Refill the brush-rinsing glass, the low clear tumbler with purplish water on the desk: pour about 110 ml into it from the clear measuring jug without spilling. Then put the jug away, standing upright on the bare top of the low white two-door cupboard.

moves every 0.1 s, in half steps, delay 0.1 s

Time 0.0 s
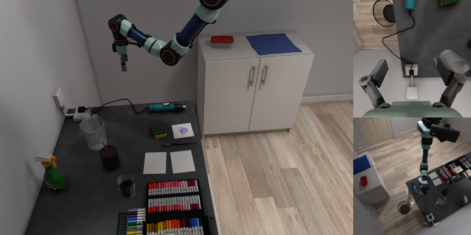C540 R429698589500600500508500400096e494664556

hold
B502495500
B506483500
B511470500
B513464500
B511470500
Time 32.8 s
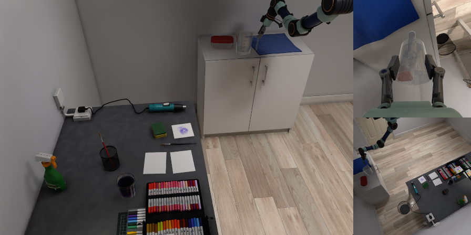C540 R645726737467594511473501404065e676684657

R531448491497500501531
R521466496
R511482497
hold
hold
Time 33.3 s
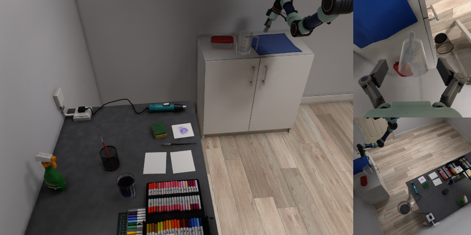C540 R650718736466594510473500404096e678684657

hold
hold
hold
hold
hold
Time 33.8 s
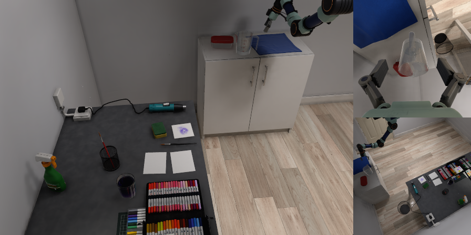C540 R650718736466594509473500404096e678684657

hold
hold
hold
hold
hold
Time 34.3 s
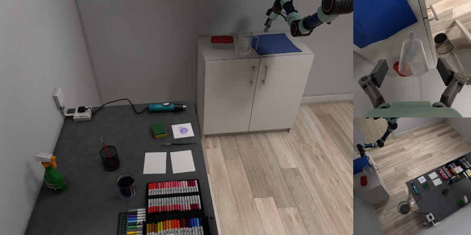C540 R650718736466594509473500404096e678684657

hold
hold
hold
hold
hold
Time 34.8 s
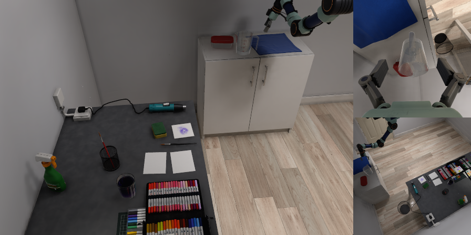C540 R650718736466594509473500404096e678684657

done
